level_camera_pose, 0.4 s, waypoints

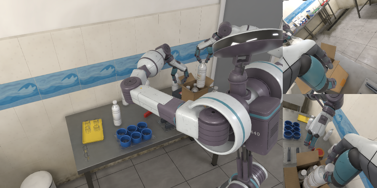R 400 687 1433, 0 100 0, -97 0 25, 18, tips 21 34 153, 31 73 154, 5 72 154. L 230 804 1360, 1 100 0, -100 1 5, 29, tips 21 -33 153, 29 -83 155, 5 -82 155. Base. Camera 1942, -3 55 83, 100 5 0
R600672608500600500403500525018t500500500i500500500m500500500 L557701590501600500400501505029t500500500i500500500m500500500 B500500500

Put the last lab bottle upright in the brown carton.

R602685608501600499403501525003t504526492i499484494m501491496 L557701590501600500400501505028
